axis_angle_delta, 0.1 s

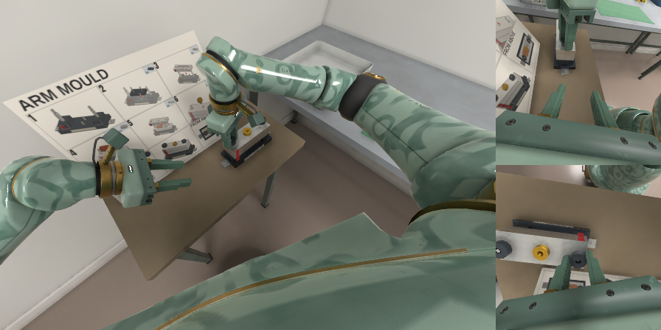R 480 -92 92, 0 1 -100, -68 73 0, 27. L 408 53 115, 11 -79 -60, -99 -14 0, 45. Base. Camera 170 -24 481, 48 -18 -86, -36 -93 0

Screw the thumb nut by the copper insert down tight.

right position: 0.0 -0.1 -0.1; rotation: -0.12 0.08 -0.99 0.8; gripper: 0.0
left position: 0.0 0.0 0.0
base: 0.0 0.0 0.0
